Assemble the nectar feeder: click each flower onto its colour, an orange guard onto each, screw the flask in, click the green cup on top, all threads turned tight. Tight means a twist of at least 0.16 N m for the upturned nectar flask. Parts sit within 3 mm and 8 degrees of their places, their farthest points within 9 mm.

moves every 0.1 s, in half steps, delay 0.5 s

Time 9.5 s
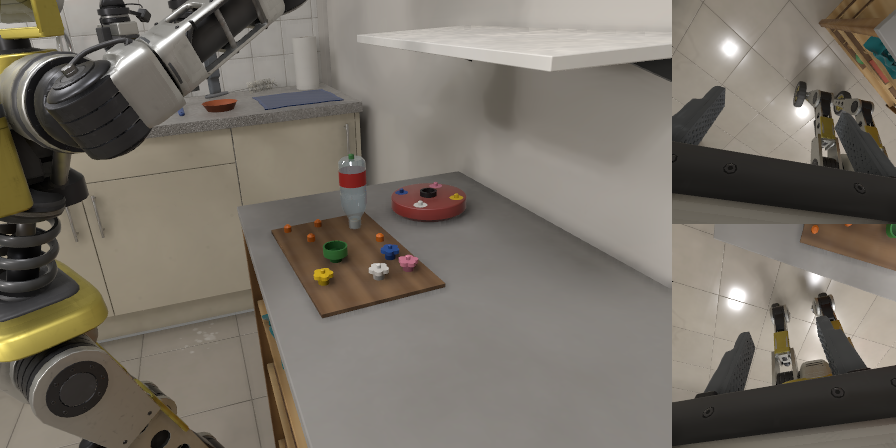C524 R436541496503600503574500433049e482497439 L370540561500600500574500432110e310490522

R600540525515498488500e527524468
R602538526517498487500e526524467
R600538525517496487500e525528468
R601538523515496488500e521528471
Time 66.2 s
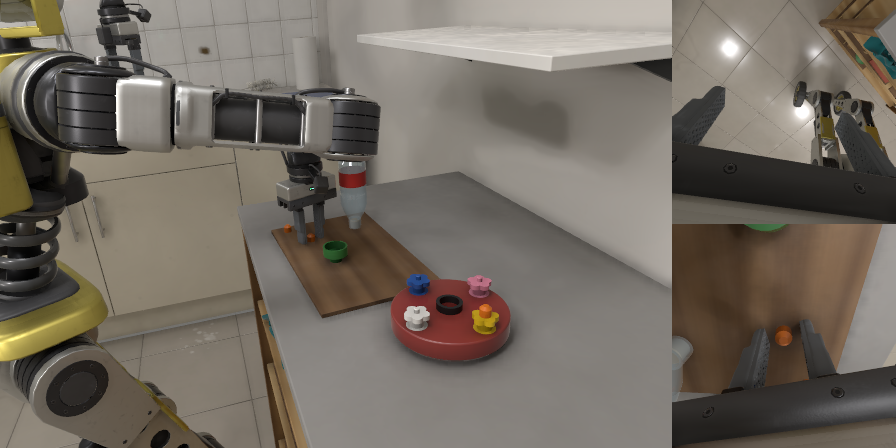C524 R479615483500600500420500439031e500543416 L370540561500600500574500432110e310490522

R500490500
R503484495
R507478485
R515474469e512478465
R524472451e515472450
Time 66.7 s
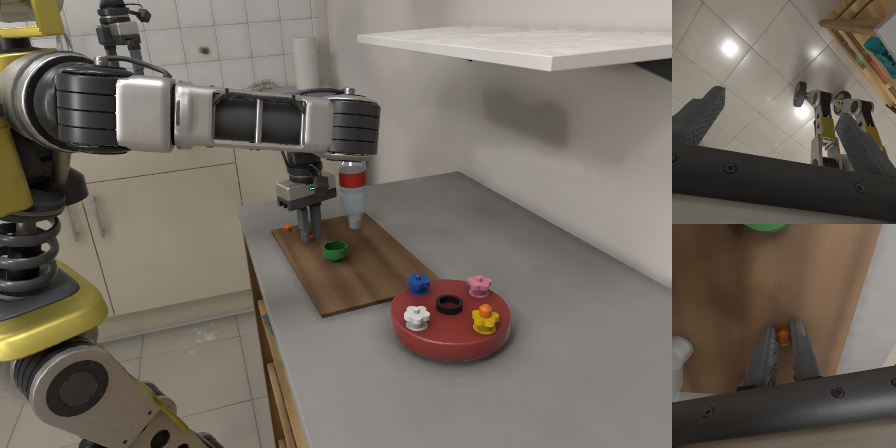C524 R478615483500600500420500439015e500543416 L370540561500600500574500432110e310490522

R533474433e515476427
R540480417
R547484407
R547486402
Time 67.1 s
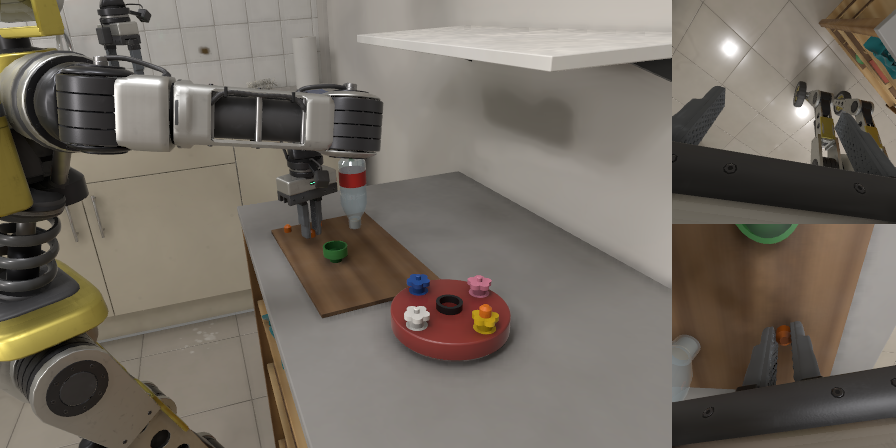C524 R480610479500600500420500439015e502540412 L370540561500600500574500432110e310489522

R547486402
R547486402
R547486402
R548488400
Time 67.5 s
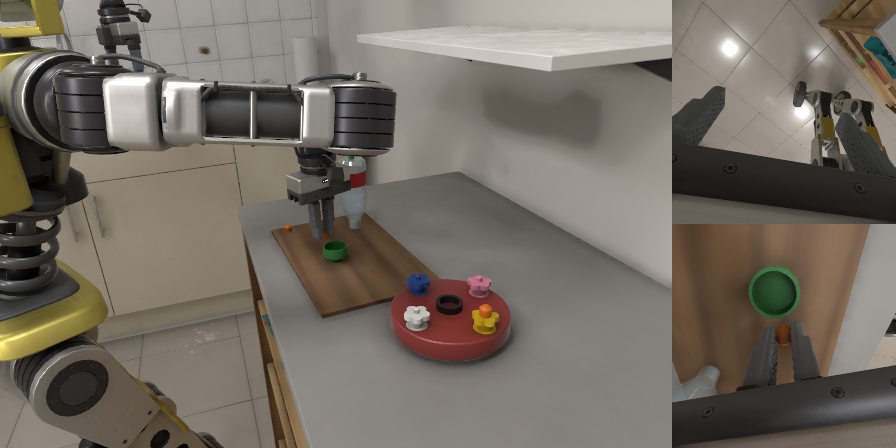C524 R487606465500600501420500439015e504537399 L370540561500600500574500432110e310489522

R550488401
R549488403
R547486402
R547486402
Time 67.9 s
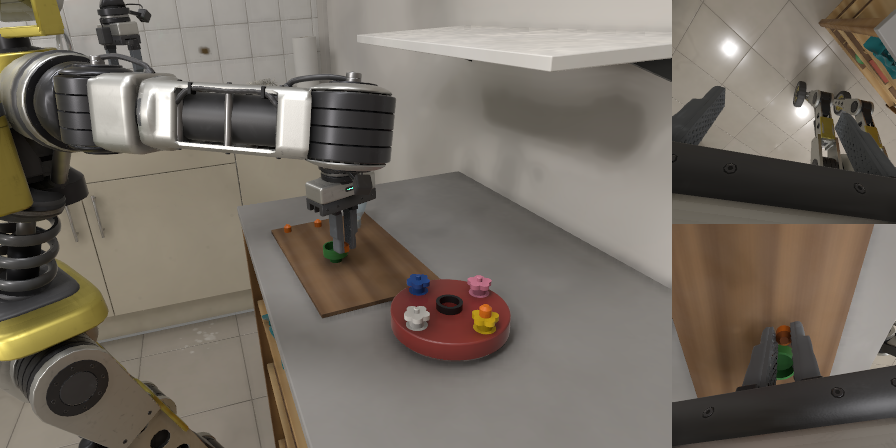C524 R499602440500600501420500439015e500533369 L370540561500600500574500432110e310489522

R545488405
R541494415
R534498431
R526500448e479500477
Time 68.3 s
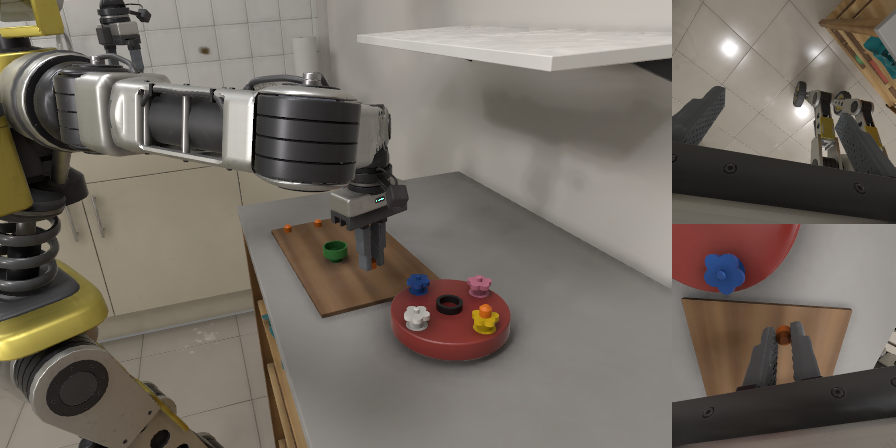C524 R510599419500600501420500439015e489530351 L370540561500600500574500432110e310489522

R517504466e486504484
R508506484
R505504496
hold
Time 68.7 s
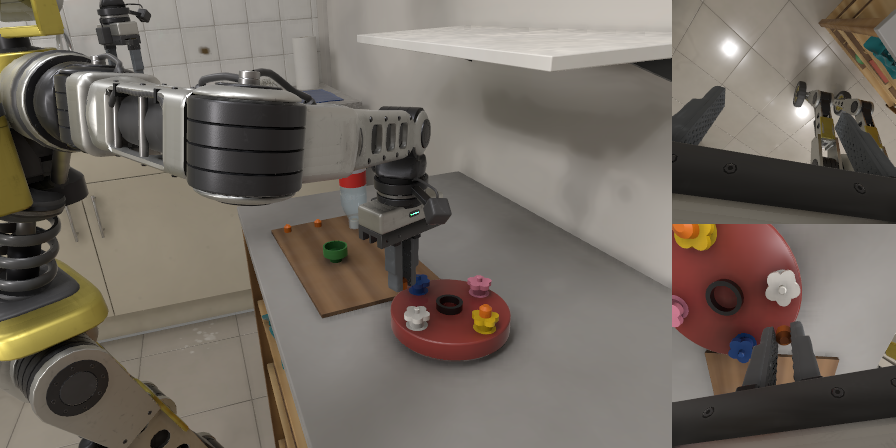C524 R518598400499600500420500439015e480528341 L370540561500600500574500432110e310489522

R500502500
hold
hold
R499502502
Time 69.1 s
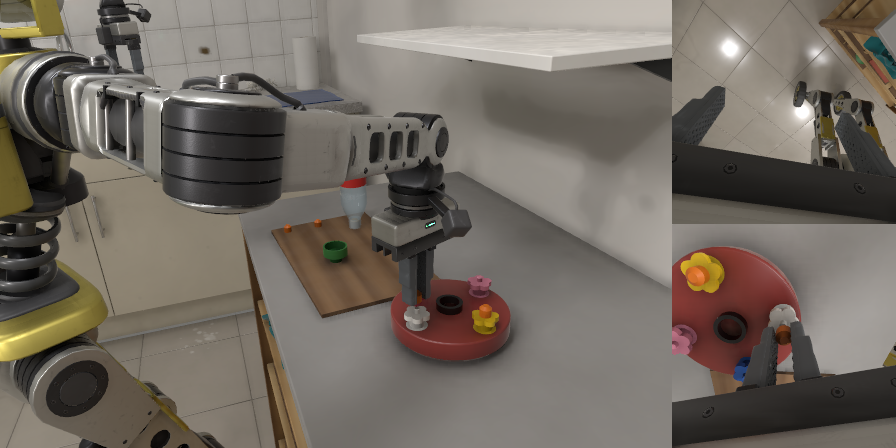C524 R521598396500600500420500439015e478528339 L370540561500600500574500432110e310490522

R499506502
R500510500
R498514499
R498516499
R500518500
R500522500
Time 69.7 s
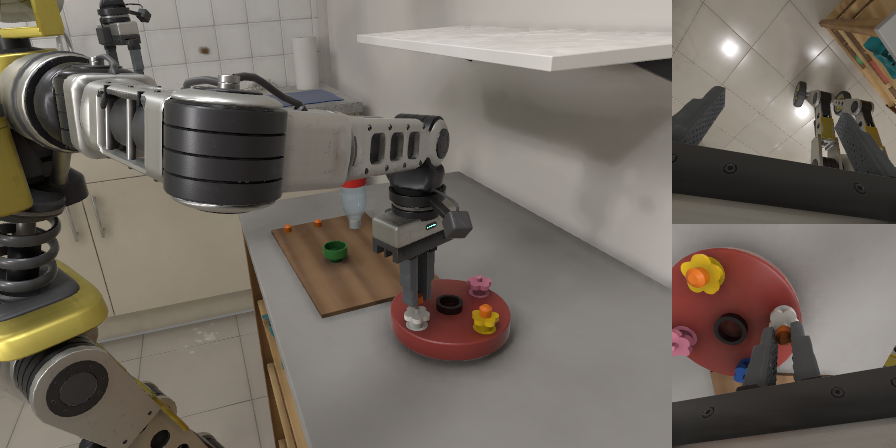C524 R521599396500600500420500439015e479528339 L370540561500600500574500432110e310490522

R500524500
R498526499
R498530499
hold
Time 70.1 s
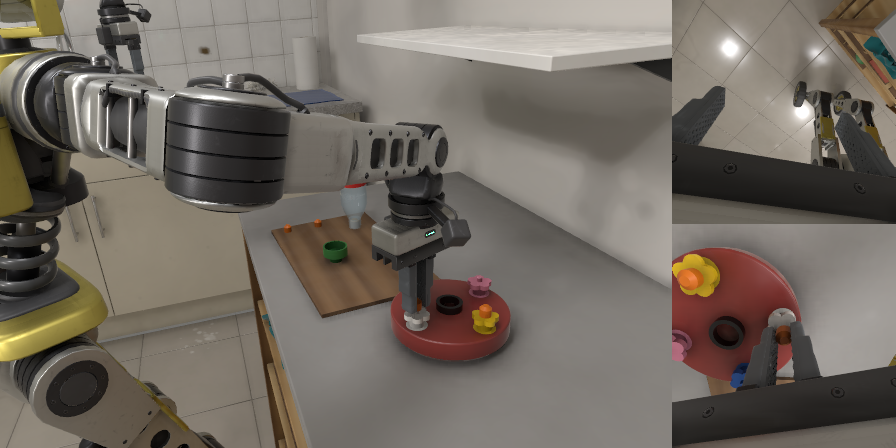C524 R521602396500600500420500439015e479528340 L370540561500600500574500432110e310490522

hold
R498514499
R498502499499498502515
R498500499
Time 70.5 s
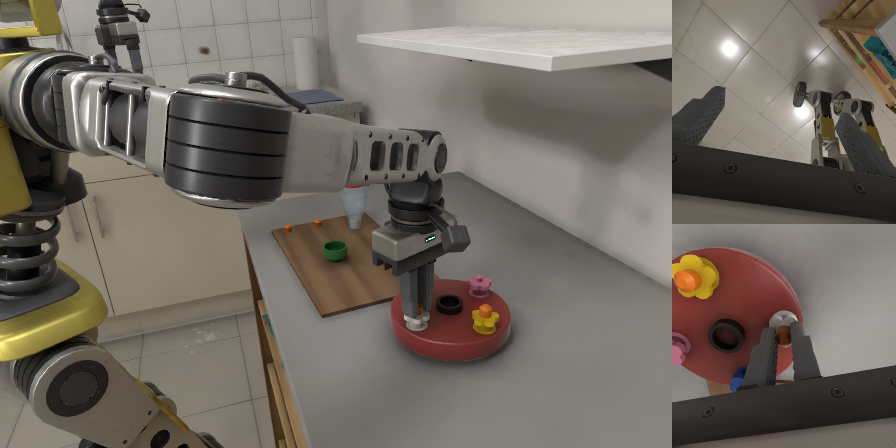C524 R521603396501600500420501440015e480528340 L370540561500600500574500432110e310490522

R500500500500500500500
R500500500
hold
R500494500
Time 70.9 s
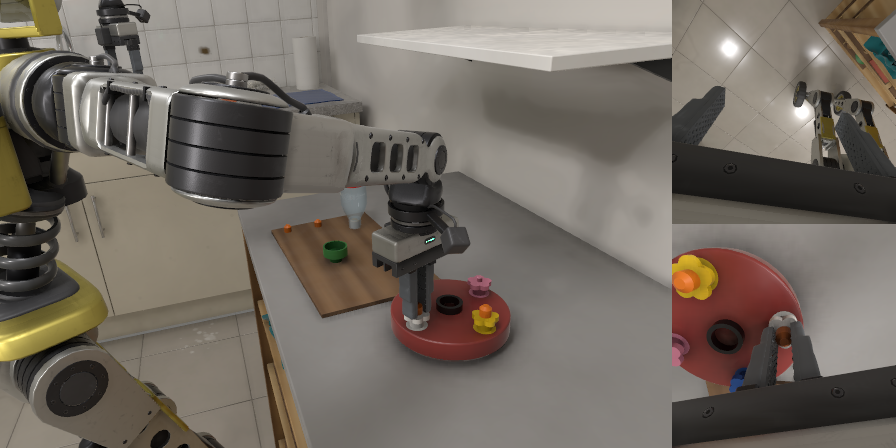C524 R521604396500600500420500439015e480528340 L370540561500600500574500432110e310490522

R499488502
R495480508
R489478517
R477480533498500499500
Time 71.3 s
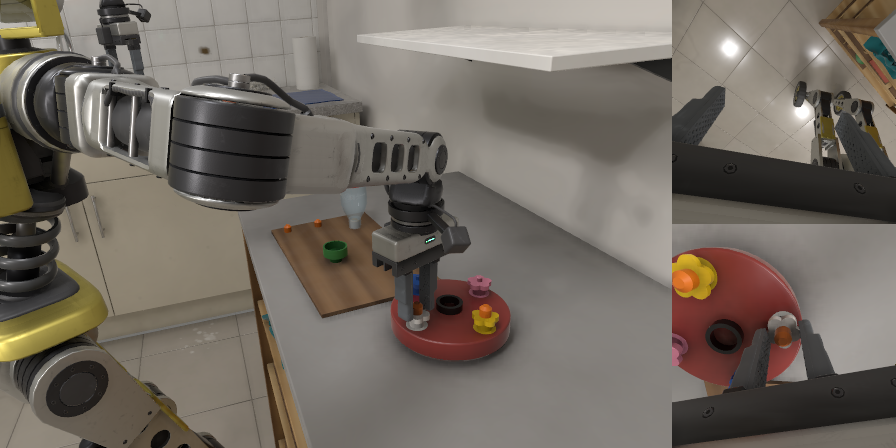C524 R521604396500600500421500439030e480528340 L370540561500600500574500432110e310490522

R465482549
R454490563497500498500
R445498576495500497500
R440504585496500495500
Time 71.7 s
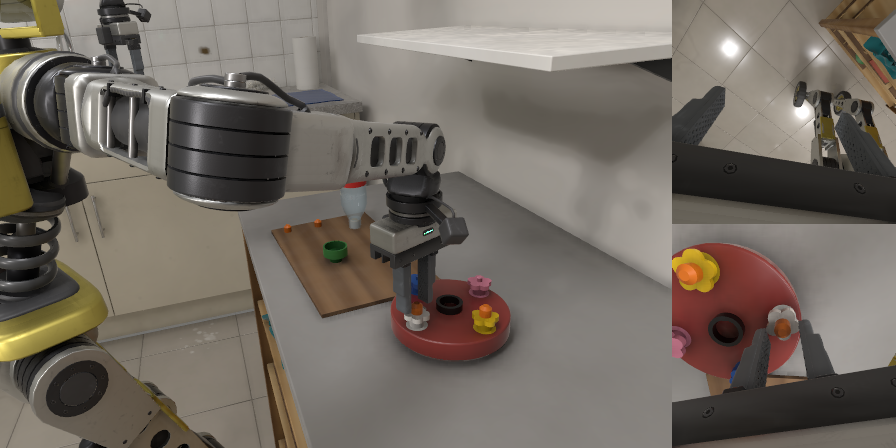C524 R520600397500600500421500439030e479528340 L370540561500600500574500432110e310490522

R439506587
R439506587497500498500e555510577
R439504587495500497500e554506591
R441502590
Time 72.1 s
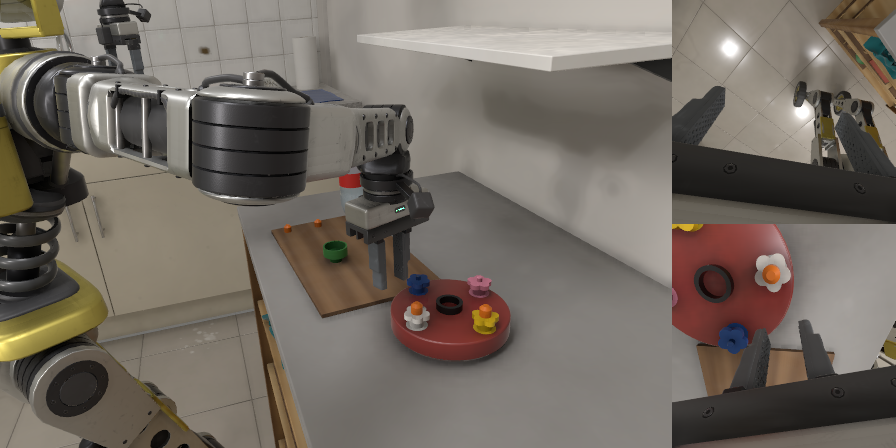C524 R510597411502600497421500439030e485529346 L370540561500600500574500432110e310490522

R441504590497500498500
R447504592497500498500
R452502595497500498500
R456502597495500497500
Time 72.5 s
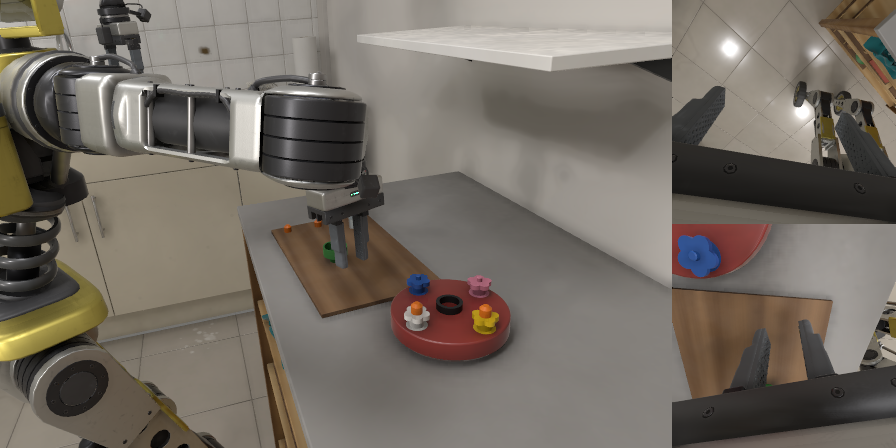C524 R496598430505600494421500439030e497531362 L370540561500600500574500432110e310489522

R459500599e501504623
R463500600497500498500e491502617
R466500599498500496500e479502617
R475504600498500496500
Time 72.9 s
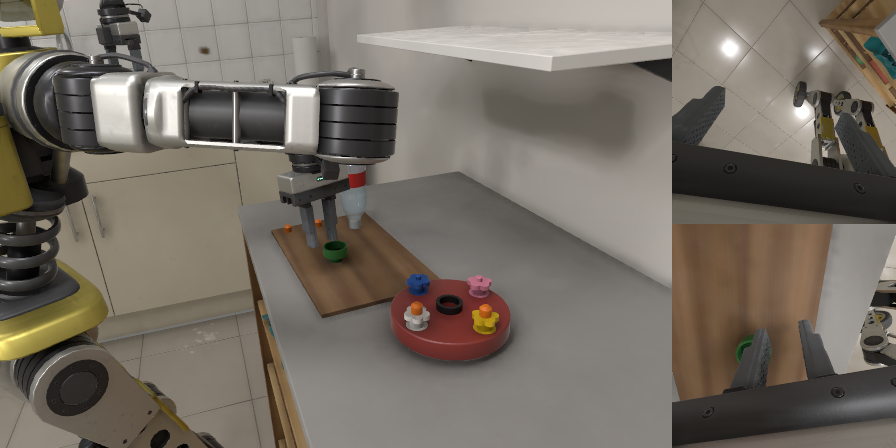C524 R485599450507599491421500439030e504534387 L370540561500600500574500432110e310489522

R489506597498500496500
R505512590497500498500
R519518583497500498500
R529520567498500496500
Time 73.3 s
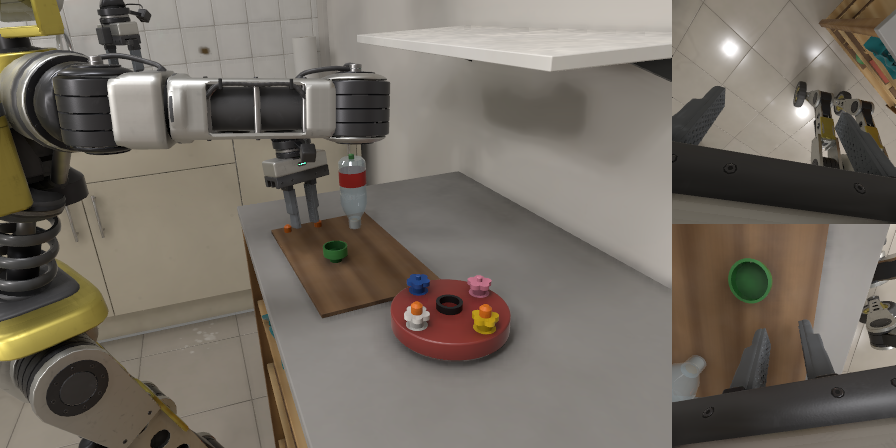C524 R477599469509599488421500439030e503535408 L370540561500600500574500432110e310489522

R529520551
R522516533501498498500
R514512518
R507506507
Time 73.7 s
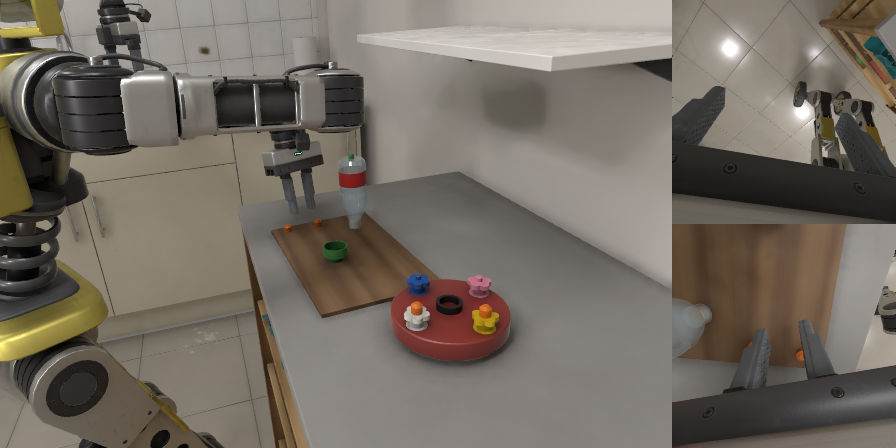C524 R476601490511598485420499440030e496536430 L370540561500600500574500432110e310489522

R503502502500500500500
R500500500
hold
hold
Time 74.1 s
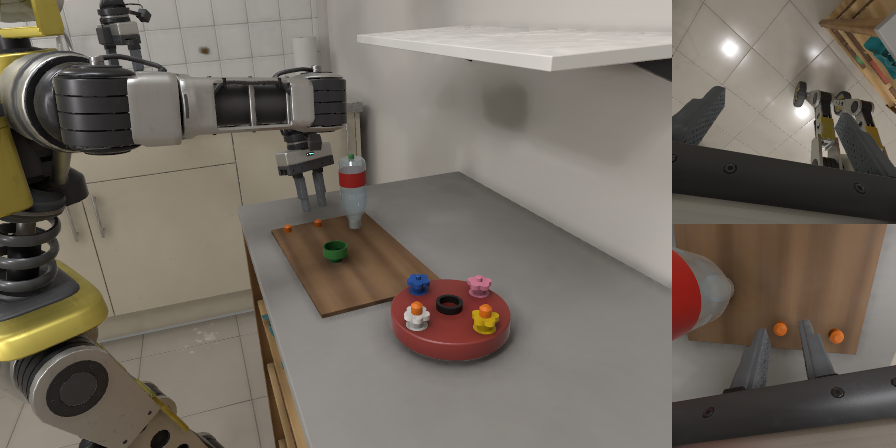C524 R481605500513598484421500439030e490539440 L370540561500600500574500432110e310490522

hold
R502506501
R502512501
R499522502
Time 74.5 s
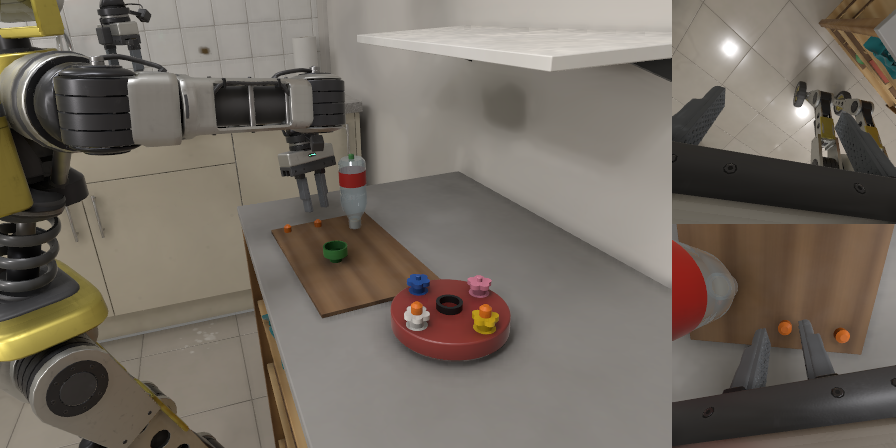C524 R481605500513598484421500439030e489539440 L370540561500600500574500432110e310490522

R499528502
R502530501
R502528501
R500520500
R500512500
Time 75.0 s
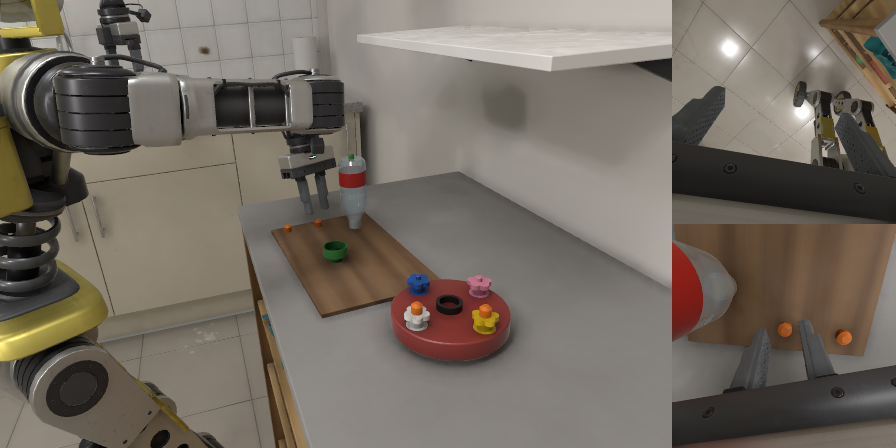C524 R481608501512598484421500439030e489540440 L370540561500600500574500432110e310490522

R500506500
hold
hold
R500500500500500500470
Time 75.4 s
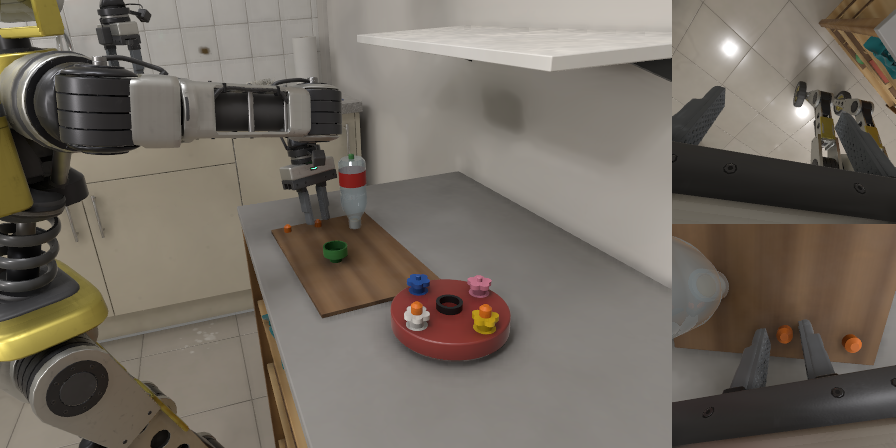C524 R482614501513598484421500439030e488543441 L370540561500600500574500432110e310490522

hold
hold
hold
R500496500
R500490500
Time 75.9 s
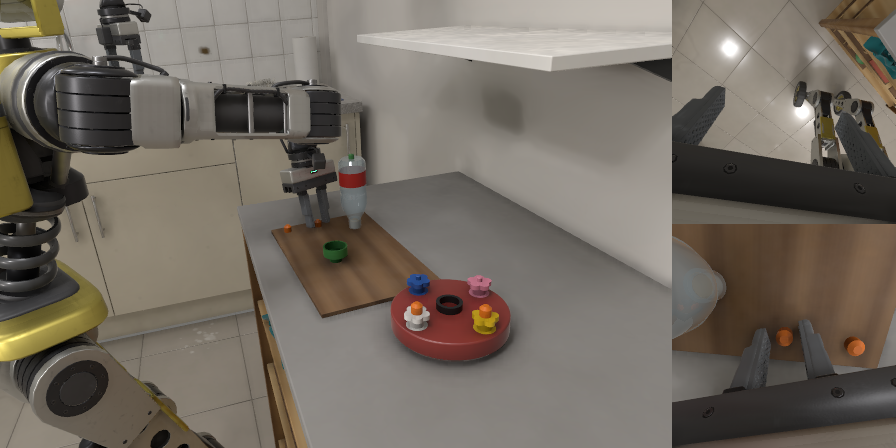C524 R482614501513598484421500439029e488543441 L370540561500600500574500432110e310490522

R495484497
R488478490
R481470481
R473466471
